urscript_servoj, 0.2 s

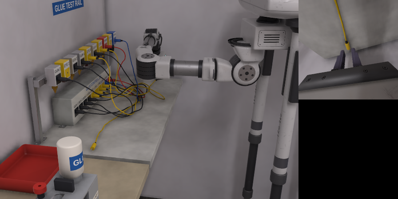R joints 2 89 82 96 -93 -75 9, 560 -491 49, -10 -38 -92, 96 -29 1, 21. Torso joints 573. Base. Camera 588 1285 573, 1 -93 -36, -100 0 -1
servoj([0.0366, 1.5502, 1.4238, 1.6781, -1.6165, -1.3154, 0.1605])
rq_move(207)
set_torso([0.573])
set_base([0.000, 0.000, 0.0000])

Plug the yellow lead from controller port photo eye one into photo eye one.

servoj([0.0480, 1.5511, 1.4220, 1.6662, -1.6174, -1.3209, 0.1615])
set_base([0.000, 0.000, 0.0001])
